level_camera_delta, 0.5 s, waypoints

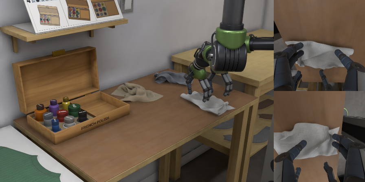R 396 645 1540, 5 98 -17, 66 -16 -74, 68, tips 0 -43 146, 12 42 147, -12 42 147. L 289 644 1491, 10 99 4, -59 3 81, 84, tips 0 51 146, 12 -50 146, -12 -50 147. Base. Camera 1527, 0 39 92, 100 -1 0

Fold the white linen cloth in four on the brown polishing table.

R483500522511512513516t500492500i500508500m500509500 L518502517500501500501t500500500i500499500m500500500 B500500500
